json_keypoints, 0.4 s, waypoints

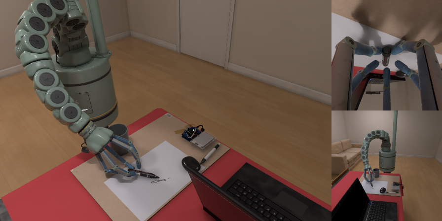R 510 312 782, 15 67 -73, -44 71 55, 35, tips 0 -24 191, 22 -7 191, 14 19 190, -14 19 190, -21 -7 191. Camera 1111 468 1452, -82 -5 -57, -2 100 -4
{"arm": {"points": [491.2, 232.3, 869.4, 521.7, 292.7, 766.6, 497.6, 331.5, 796.9], "thumb": [0.0, -24.1, 190.7], "index": [21.9, -7.1, 190.8], "middle": [13.7, 18.9, 190.3], "ring": [-13.7, 18.9, 190.3], "little": [-21.4, -6.9, 190.6]}}

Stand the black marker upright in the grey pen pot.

{"arm": {"points": [491.6, 232.2, 867.6, 515.9, 302.6, 772.5, 504.1, 321.7, 787.4], "thumb": [0.0, -15.4, 188.4], "index": [10.6, -3.4, 187.2], "middle": [7.7, 10.4, 187.5], "ring": [-7.7, 10.4, 187.5], "little": [-10.9, -3.8, 187.6]}}
